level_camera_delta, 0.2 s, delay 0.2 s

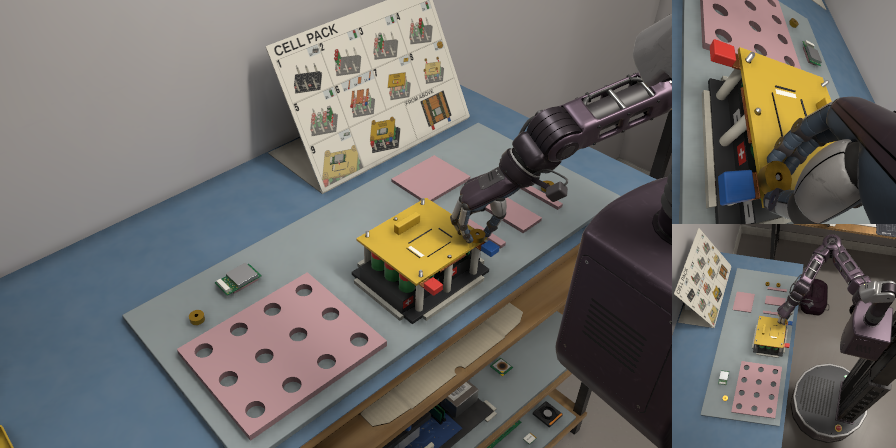R 195 742 841, 0 100 0, -100 0 1, 16, tips 8 25 104, 20 53 105, 6 55 105, -8 36 47, -18 35 43. Base. Camera 1708, -3 65 76, 100 4 0

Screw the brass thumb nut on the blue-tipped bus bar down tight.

R501499499500501500521t503488500i500512500m500511500r500499503l500499503 B500500500
